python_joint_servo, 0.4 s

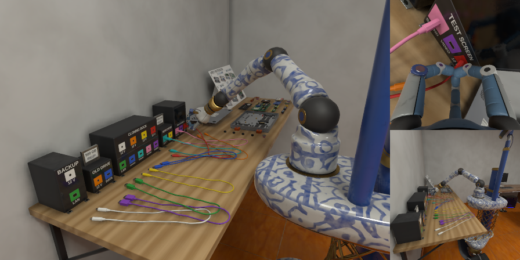R joints 58 61 34 83 43 8 -31, 677 -314 41, 75 0 -66, 33 -87 38, 1, tips 0 -10 133, 4 3 130, -9 6 133. Torso joints 495. Base. Camera 41 841 494, 43 -83 -34, -89 -45 -4
arm.servo_j([1.016, 1.069, 0.596, 1.441, 0.759, 0.145, -0.536])
arm.gripper.move(0.001)
arm.move_thumb(0.000, -0.010, 0.133)
arm.move_index(0.004, 0.003, 0.130)
arm.move_middle(-0.009, 0.006, 0.133)
torso.move(0.495)
base.move(0.000, 0.000, 0.000)

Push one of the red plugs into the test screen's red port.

arm.servo_j([0.997, 1.090, 0.598, 1.410, 0.760, 0.141, -0.534])
arm.gripper.move(0.000)
arm.move_thumb(0.000, -0.005, 0.130)
arm.move_index(0.005, 0.003, 0.130)
arm.move_middle(-0.003, 0.001, 0.129)
